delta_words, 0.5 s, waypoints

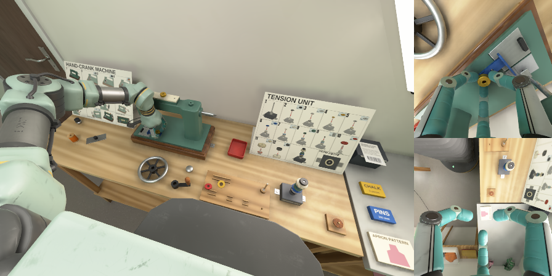R 411 293 98, 0 100 0, 72 0 69, 40, tips 0 -28 133, 24 14 133, -24 14 133. L -244 606 534, 0 99 11, -88 -5 48, 21, tips 0 20 146, 14 -10 146, -17 -8 147. Base. Head 16 51. Camera 689, 0 77 63, 100 0 0

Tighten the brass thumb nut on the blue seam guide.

R right 0 open 1t500500500i500500500m500500499 L right 1 up 1 away 1 ccw 40 tipright 5 open 5t500502499i501499500m498497500 B500500500
